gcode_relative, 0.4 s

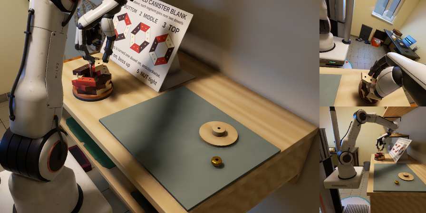R 390 321 154, -7 -16 -98, -89 45 -1, 21, tips 21 45 176, 33 88 178, 9 88 177, -14 61 79, -31 60 72. Base. Camera -53 -600 661, 50 65 -57, 80 -60 2

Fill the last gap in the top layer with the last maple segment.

G91 G1 X-42.6 Y68.0 Z-16.6 A-0.1 B0.1 C9.5 S6.4
